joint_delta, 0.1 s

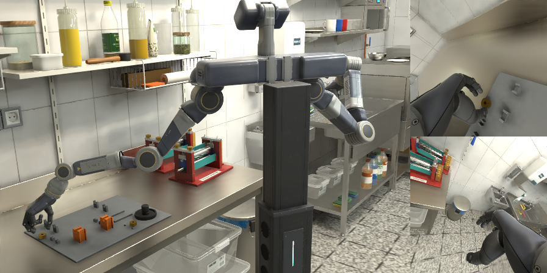R joints 99 52 -31 115 73 -115 -14, 282 -461 362, 0 0 -100, 100 1 0, 70, tips 15 4 124, 24 89 126, 6 89 125, -10 41 65, -22 39 59. L joints 82 50 -20 31 1 -45 24, 218 822 52, 0 -1 -100, -2 -100 1, 34, tips 15 -23 124, 24 -72 125, 6 -72 125, -10 -41 66, -21 -40 59. Torso joints 785. Base. Camera -1357 740 768, 91 -33 -26, -35 -94 -3

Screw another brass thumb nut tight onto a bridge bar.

R500500500500500500500501t500500500r500500499l500500500 L493503501457496539506501t500501500i500500500m500500500r500501501l500501500 B500500500
